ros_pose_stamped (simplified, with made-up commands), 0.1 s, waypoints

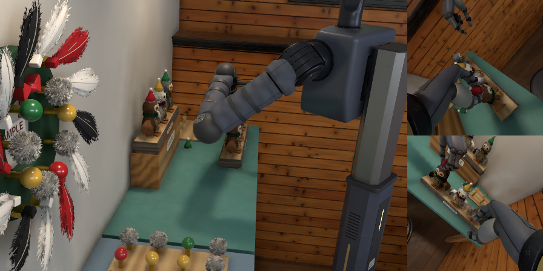R 440 -218 207, 0 0 -100, 71 71 0, 14, tips 14 26 125, 15 68 125, 6 43 74, -10 41 66, -21 39 59. L 430 44 169, 1 1 -100, -32 95 1, 20, tips 14 -27 124, 23 -62 125, 6 -64 125, -10 -43 56, -22 -42 51. Base. Camera -635 1416 775, 62 -69 -37, -73 -68 5
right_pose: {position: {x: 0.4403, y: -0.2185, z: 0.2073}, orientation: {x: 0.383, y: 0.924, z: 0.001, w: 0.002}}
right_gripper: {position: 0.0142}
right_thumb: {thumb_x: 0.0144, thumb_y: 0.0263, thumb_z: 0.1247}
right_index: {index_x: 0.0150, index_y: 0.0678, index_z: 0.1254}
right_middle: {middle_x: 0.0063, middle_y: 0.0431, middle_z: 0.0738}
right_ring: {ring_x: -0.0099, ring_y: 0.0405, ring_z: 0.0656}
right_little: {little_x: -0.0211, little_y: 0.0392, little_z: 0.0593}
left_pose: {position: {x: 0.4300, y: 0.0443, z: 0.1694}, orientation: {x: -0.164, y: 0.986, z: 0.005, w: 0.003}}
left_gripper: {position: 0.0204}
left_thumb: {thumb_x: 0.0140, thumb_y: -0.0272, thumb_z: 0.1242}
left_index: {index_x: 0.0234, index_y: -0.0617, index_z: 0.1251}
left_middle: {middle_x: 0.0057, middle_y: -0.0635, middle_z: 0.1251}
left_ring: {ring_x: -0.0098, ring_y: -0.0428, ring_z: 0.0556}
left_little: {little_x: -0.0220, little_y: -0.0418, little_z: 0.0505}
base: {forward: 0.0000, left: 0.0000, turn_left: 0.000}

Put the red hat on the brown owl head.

right_pose: {position: {x: 0.4405, y: -0.2185, z: 0.2077}, orientation: {x: 0.376, y: 0.927, z: -0.001, w: 0.001}}
right_gripper: {position: 0.0144}
right_thumb: {thumb_x: 0.0145, thumb_y: 0.0270, thumb_z: 0.1247}
right_index: {index_x: 0.0148, index_y: 0.0682, index_z: 0.1253}
right_middle: {middle_x: 0.0058, middle_y: 0.0437, middle_z: 0.0722}
right_ring: {ring_x: -0.0100, ring_y: 0.0405, ring_z: 0.0657}
right_little: {little_x: -0.0215, little_y: 0.0393, little_z: 0.0578}
left_pose: {position: {x: 0.4301, y: 0.0441, z: 0.1627}, orientation: {x: -0.168, y: 0.986, z: 0.008, w: -0.001}}
left_gripper: {position: 0.0058}
left_thumb: {thumb_x: 0.0149, thumb_y: -0.0371, thumb_z: 0.1220}
left_index: {index_x: 0.0226, index_y: -0.0561, index_z: 0.1233}
left_middle: {middle_x: 0.0056, middle_y: -0.0599, middle_z: 0.1239}
left_ring: {ring_x: -0.0107, ring_y: -0.0426, ring_z: 0.0558}
left_little: {little_x: -0.0214, little_y: -0.0410, little_z: 0.0514}
